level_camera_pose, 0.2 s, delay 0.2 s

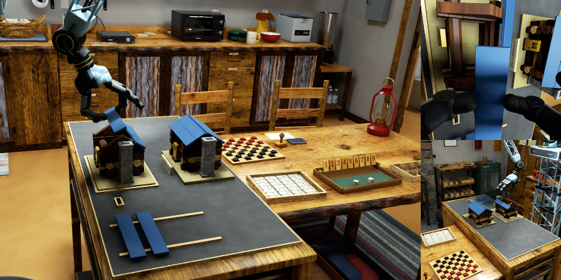R -296 468 1404, 42 90 15, 83 -45 33, 32, tips 0 -29 159, 30 95 176, 0 25 161, -30 94 177. Camera 1564, 2 36 93, 100 -7 0
R426617601542590515583455533032t500500500i500500500m500500500r500500500

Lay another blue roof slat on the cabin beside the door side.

R412621618548586518580448531017t500514493m500479490
